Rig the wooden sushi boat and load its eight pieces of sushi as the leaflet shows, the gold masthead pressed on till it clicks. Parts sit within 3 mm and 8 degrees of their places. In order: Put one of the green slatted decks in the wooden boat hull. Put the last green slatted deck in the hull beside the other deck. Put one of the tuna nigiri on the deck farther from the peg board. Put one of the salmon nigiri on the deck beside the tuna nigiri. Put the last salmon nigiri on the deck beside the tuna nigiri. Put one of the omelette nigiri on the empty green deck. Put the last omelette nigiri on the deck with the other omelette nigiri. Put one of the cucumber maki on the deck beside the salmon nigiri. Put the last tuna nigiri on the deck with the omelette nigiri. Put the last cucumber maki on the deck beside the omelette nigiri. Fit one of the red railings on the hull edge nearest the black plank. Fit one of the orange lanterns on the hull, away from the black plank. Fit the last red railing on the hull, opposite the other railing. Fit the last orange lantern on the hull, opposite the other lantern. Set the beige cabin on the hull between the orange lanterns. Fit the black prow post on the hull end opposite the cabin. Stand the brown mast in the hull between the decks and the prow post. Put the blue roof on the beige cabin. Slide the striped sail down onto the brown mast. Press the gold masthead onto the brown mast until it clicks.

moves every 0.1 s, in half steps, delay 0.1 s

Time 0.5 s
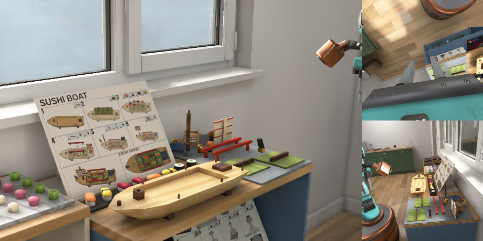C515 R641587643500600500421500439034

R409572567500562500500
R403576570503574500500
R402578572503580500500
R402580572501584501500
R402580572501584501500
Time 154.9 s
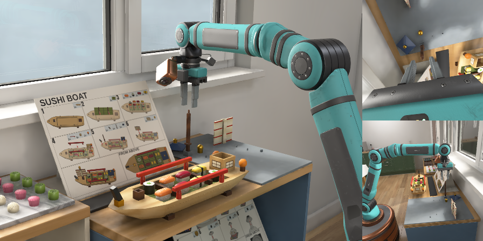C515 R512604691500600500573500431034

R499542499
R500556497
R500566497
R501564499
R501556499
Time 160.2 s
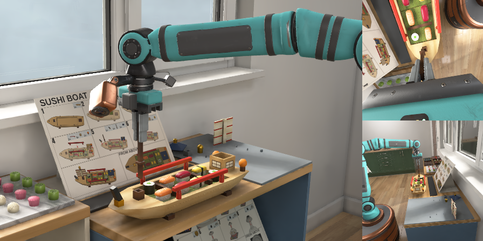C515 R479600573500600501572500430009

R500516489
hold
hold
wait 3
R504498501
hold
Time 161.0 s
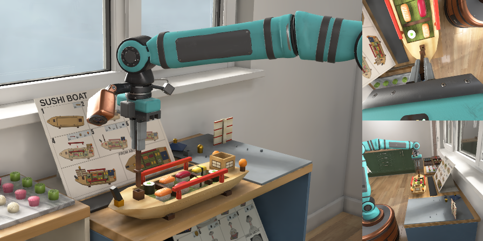C515 R478603571500600500572500430009

hold
R504496501
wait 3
R503502500
R501510501499500501500
R501518501
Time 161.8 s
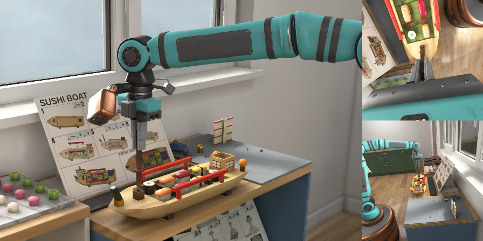C515 R479603572500600500572500430009

R503526500
R503528500
R504530499
R503526500
R503520500
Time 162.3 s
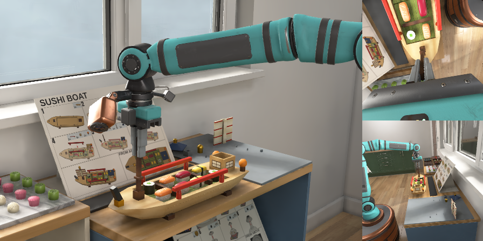C515 R478609572499600500572500430009

R503512500
hold
hold
hold
R501500499500500500527
hold
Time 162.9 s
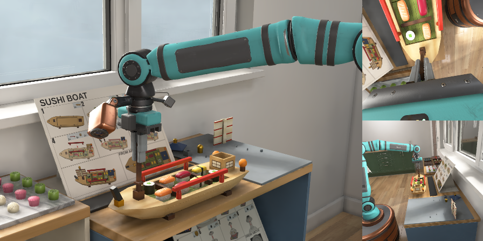C515 R478611572499600500572500430009

hold
R503496500
R503486500
R503472500
R503444500
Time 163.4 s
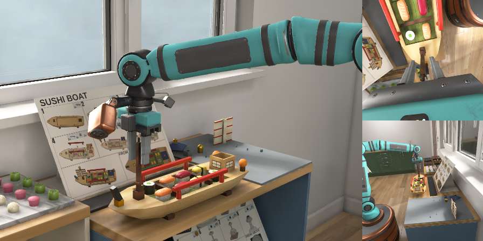C515 R478612572499600500572500430036

R503410500
R506384509
R510372524500498500500
R515384555501494499500
R521410589503490497500
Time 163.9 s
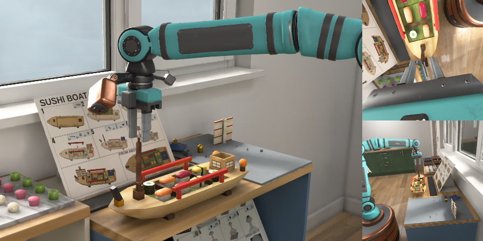C515 R479595573499600500572500430036

R526444618504486496500
R530474636506482494500
R532496643509478494500
R532510646510476493500
R532520646510474493500
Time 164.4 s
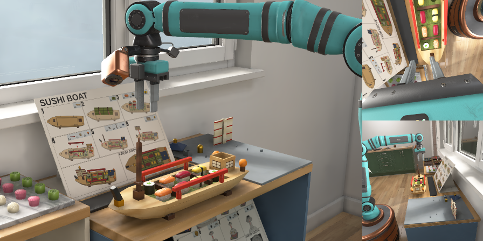C515 R483584595502600502578500438036

R533528644510474493500
R532534643510474493500
R532536643511474494500
R530538644511474494500
R529540643511474494500
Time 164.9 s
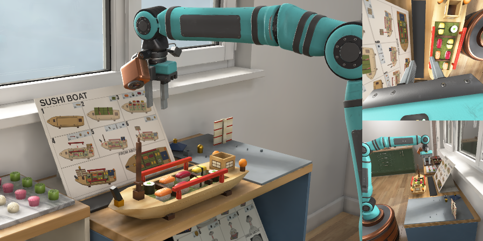C515 R488589623505600509588500453036

R529542643511474494500
R529544640513472496500
R528546642513472496500
R529548640511474497500
R528550639511474497500
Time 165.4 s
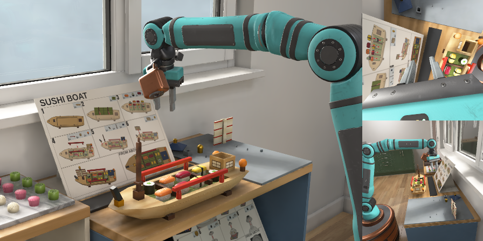C515 R493598652505598517595500470036

R526552637511474497500
R525556636513474499500
R523562634513474499500
R522570630513474499500
R521576626511478500500
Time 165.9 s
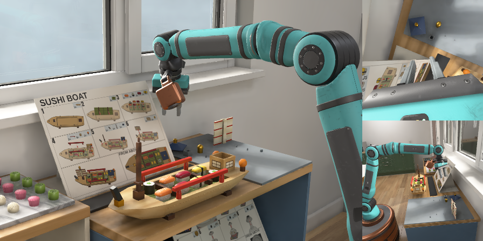C515 R498609679503597524599500487036

R519584616510482499500
R515594603508486500500
R511590582506490500500
R507576558
R504552533
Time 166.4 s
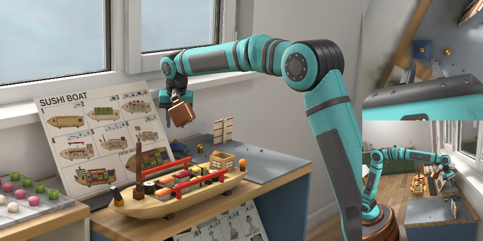C515 R501626702500595530600500500036

hold
R501510504
hold
hold
hold
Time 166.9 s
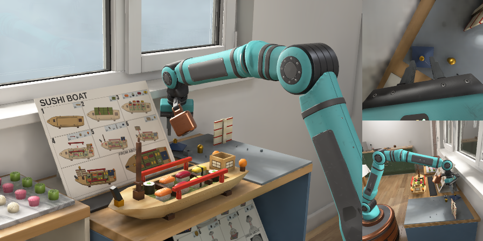C515 R502633706499595531600500501036

hold
hold
hold
R499498496
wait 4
R499504501
R497512503
